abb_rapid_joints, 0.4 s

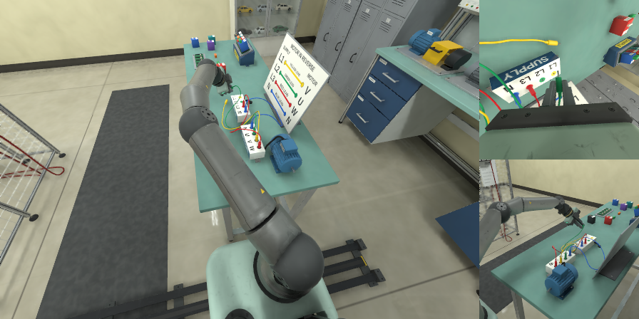R joints -31 67 -59 55 25 45 96, 830 -3 131, 50 -47 -73, 83 4 55, 12. Torso joints 449. Camera 5 134 652, 58 -13 -80, -22 -98 0
MoveAbsJ [-31.3,67.1,-59.0,54.8,25.0,44.7,96.3], vmax, fine, tool0;
g_MoveTo 11.7;
Set_torso [448.9];

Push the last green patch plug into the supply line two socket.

MoveAbsJ [-28.2,70.6,-58.9,50.4,11.9,49.6,71.7], vmax, fine, tool0;
g_MoveTo 6.0;
